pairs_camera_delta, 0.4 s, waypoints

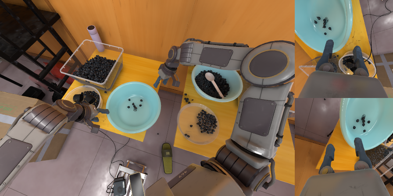R 70 -78 582, -29 55 79, -80 31 -51, 50. L -216 82 510, 29 22 93, -80 59 12, 50. Base. Head -32 66. Camera 665, 0 -41 -91

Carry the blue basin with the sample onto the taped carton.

R: position x=-30 y=+58 z=+69 rotation rx=-0.5 ry=+0.0 rz=+0.0 | L: position x=+23 y=+28 z=+83 rotation rx=-0.1 ry=-0.5 rz=+0.2 | base forward=+0 left=+0 turn_left=+0.0
